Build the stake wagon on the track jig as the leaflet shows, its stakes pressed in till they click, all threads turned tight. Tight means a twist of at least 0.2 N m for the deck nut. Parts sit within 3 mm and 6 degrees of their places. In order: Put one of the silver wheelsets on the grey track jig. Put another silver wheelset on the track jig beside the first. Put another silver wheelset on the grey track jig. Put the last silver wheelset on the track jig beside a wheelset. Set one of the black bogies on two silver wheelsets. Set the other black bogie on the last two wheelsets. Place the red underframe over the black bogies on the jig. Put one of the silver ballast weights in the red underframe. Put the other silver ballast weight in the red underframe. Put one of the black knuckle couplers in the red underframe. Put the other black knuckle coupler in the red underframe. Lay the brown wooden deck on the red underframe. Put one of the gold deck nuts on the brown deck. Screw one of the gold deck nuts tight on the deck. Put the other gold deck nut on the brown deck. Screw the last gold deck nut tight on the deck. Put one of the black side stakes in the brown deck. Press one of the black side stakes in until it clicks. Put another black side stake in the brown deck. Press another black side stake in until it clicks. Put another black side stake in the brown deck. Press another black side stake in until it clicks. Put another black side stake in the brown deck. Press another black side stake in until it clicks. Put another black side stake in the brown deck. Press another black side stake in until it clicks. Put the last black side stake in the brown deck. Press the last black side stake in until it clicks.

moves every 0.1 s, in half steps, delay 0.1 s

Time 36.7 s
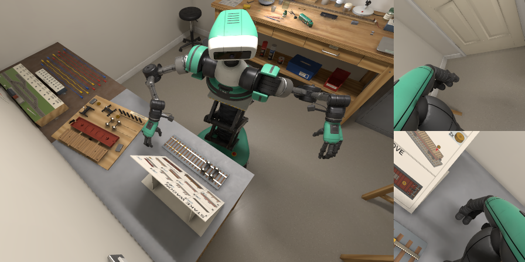C556 R427725387501600499445500417068t515505624i523588625m506588625r490540566l478539560e419691488 L635699358500600500506500600096t515512623i521394624m504394625r487393622l472396602e654703446

R381498561
R381498561500496500500
R383500562500496500500
R381500561500496500500
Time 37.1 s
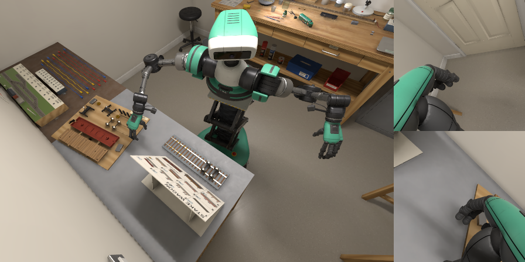C556 R404725399501600499448500415068t515505624i523588625m506588625r490540566l478539560e419684504 L635698358500600500506500600096t515512623i521394624m504394625r487393622l472396602e654703446

R381500561500496500500
R381500561500496500500
R383500562500496500500
R383500562500496500500
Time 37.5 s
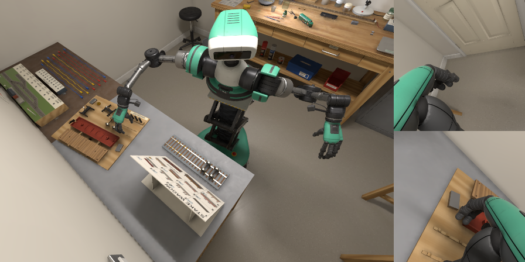C556 R380726411502600499450500413068t515505624i523588625m506588625r490540566l478539560e421680512 L635698358500600500506500600096t515512623i521394624m504394625r487393622l472396602e654703446

R392502556499496502500
R411512547502496501500
R440516534
R469516517
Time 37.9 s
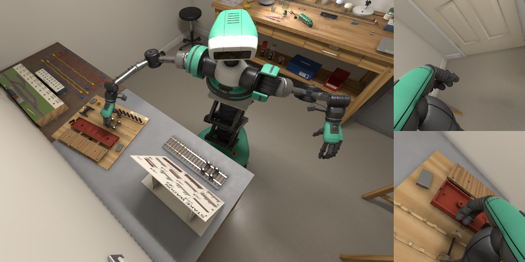C556 R362726421502600498452500412068t515505624i523588625m506588625r490540566l478539560e420680511 L635698358500600500506500600096t515512623i521394624m504394625r487393622l472396602e654703446

R487510508499500502500
hold
hold
R501500498
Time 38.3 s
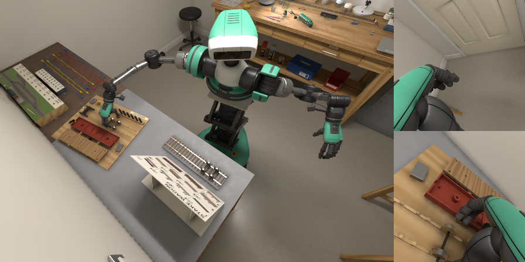C556 R357729423502600498453499412068t515505624i523588625m506588625r490540566l478539560e420681511 L635698358500600500506500600096t515512623i521394624m504394625r487393622l472396602e654703446

hold
hold
hold
R500498500
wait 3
R501506498
R502514497
R502524497
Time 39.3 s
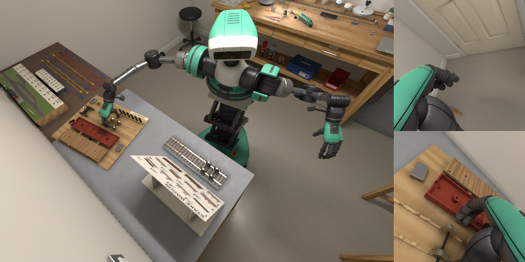C556 R357729423501600498453499412068t515505624i523588625m506588625r490540566l478539560e420681510 L635698358500600500506500600096t515512623i521394624m504394625r487393622l472396602e654703446

R501528498
R500524500
R500516500
hold
